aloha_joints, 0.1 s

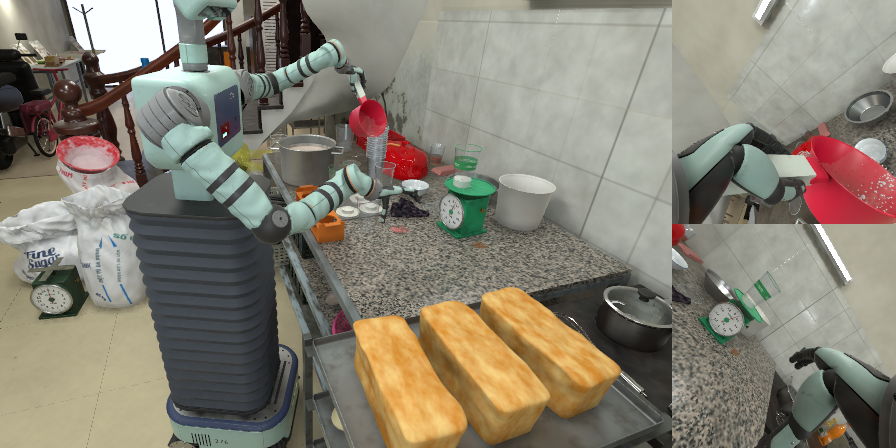R joints 41 12 -47 84 9 -62 60, 563 34 227, 45 6 -89, 82 37 44, 81, tips 13 -23 96, 18 101 97, 3 101 98. L joints 8 81 19 112 78 -115 97, 410 570 486, 18 23 -96, -60 -74 -30, 27, tips 13 -19 105, 17 -58 106, 4 -58 105. Torso joints 372. Base. Camera 431 -1016 731, -5 88 -47, 100 7 3
[0.132, 1.417, 0.337, 1.953, 1.354, -2.006, 1.700, 0.33, 0.013, -0.019, 0.105, 0.017, -0.058, 0.106, 0.004, -0.058, 0.105, 0.721, 0.212, -0.821, 1.471, 0.158, -1.078, 1.056, 1.00, 0.013, -0.023, 0.096, 0.018, 0.101, 0.097, 0.003, 0.101, 0.098, 0.372, 0.000, 0.000, 0.000]

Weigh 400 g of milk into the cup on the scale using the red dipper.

[-0.067, 1.339, 0.579, 1.947, 1.387, -2.058, 1.640, 0.14, 0.015, -0.038, 0.099, 0.017, -0.045, 0.101, 0.004, -0.052, 0.103, 0.719, 0.210, -0.824, 1.464, 0.152, -1.072, 1.058, 1.00, 0.013, -0.023, 0.097, 0.018, 0.101, 0.096, 0.003, 0.101, 0.098, 0.373, 0.000, 0.000, 0.000]
